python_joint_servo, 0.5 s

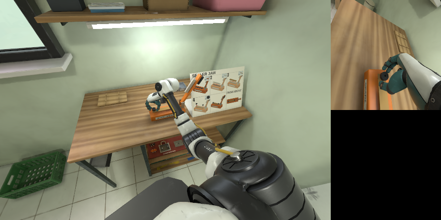R joints 32 21 88 44 -89 -38, 560 -297 884, 0 -1 -100, 74 67 -1, 32, tips 15 24 124, 24 71 125, 6 70 125, -10 40 66, -21 39 60. Torso joints 348. Base. Head -34 45. Camera 76 -50 1449, 56 -39 -73, -56 -83 2
arm.servo_j([0.561, 0.367, 1.528, 0.772, -1.557, -0.661])
arm.gripper.move(0.032)
arm.move_thumb(0.015, 0.024, 0.124)
arm.move_index(0.024, 0.071, 0.125)
arm.move_middle(0.006, 0.070, 0.125)
arm.move_ring(-0.010, 0.040, 0.066)
arm.move_little(-0.021, 0.039, 0.060)
torso.move(0.348)
base.move(0.000, 0.000, 0.000)
head.move(-0.595, 0.787)

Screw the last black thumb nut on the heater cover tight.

arm.servo_j([0.919, 0.321, 0.950, 0.886, -1.916, -1.556])
arm.move_thumb(0.015, 0.023, 0.124)
arm.move_index(0.024, 0.070, 0.125)
arm.move_little(-0.021, 0.039, 0.059)
head.move(-0.592, 0.788)
